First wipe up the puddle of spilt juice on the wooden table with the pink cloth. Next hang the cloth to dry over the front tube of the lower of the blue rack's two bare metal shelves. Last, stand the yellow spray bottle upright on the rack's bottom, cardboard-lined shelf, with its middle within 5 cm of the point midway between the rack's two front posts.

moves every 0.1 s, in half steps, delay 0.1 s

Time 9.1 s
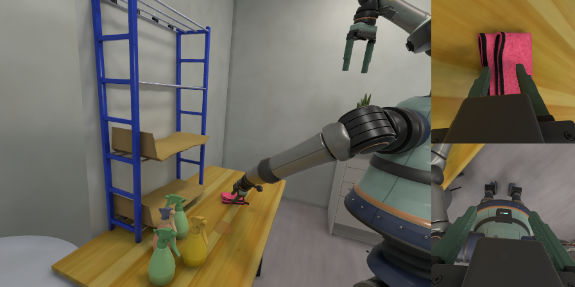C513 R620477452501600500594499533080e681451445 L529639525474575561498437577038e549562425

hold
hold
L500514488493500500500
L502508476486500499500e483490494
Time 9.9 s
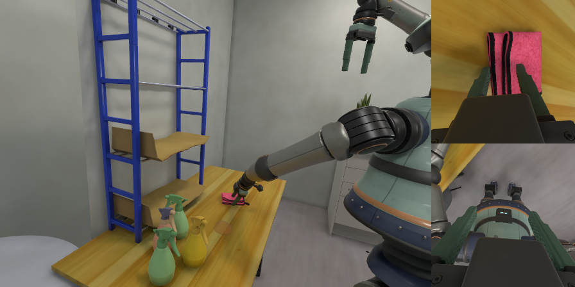C513 R619477453501600500594499533080e681452445 L529640517474584548498450586040e544560424

L502506452474500499500
L501506451474500499500
L501506451471500498500
L501506451471500498500
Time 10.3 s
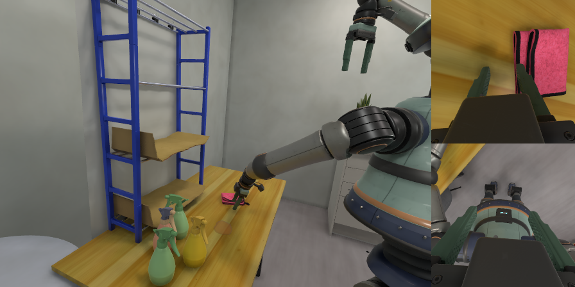C513 R619477453501600500594499533080e681452445 L529641507475592531498468595040e543558423

L501506455474500499500
L501506455474500499500
L501504455477500500500
L502502460478502499500
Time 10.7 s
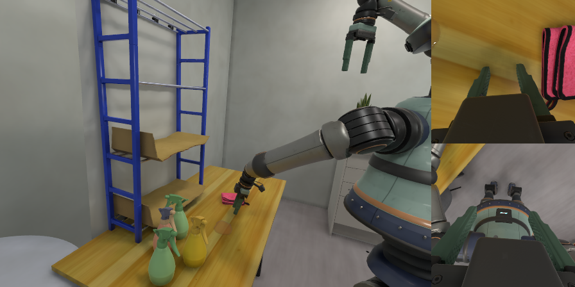C513 R619477453501600500594499533080e681452445 L530643497476596512497487599040e543558424

L500502465479500500500
L502498471484500500500
L501498481490500499500
L499500494
